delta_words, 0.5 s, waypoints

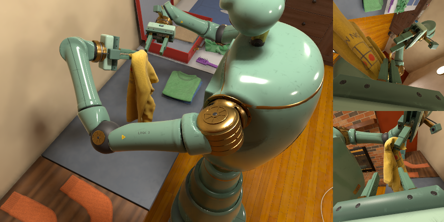R -41 615 802, -26 20 -94, -96 0 26, 50. L -109 577 726, 79 43 44, 13 -82 56, 5. Base. Camera 1862, 1 78 63, 100 -1 0

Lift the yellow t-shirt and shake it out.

R left 10 up 5 near 33 tipaway 0 close 4 L right 0 tipaway 0 close 5 B500500500
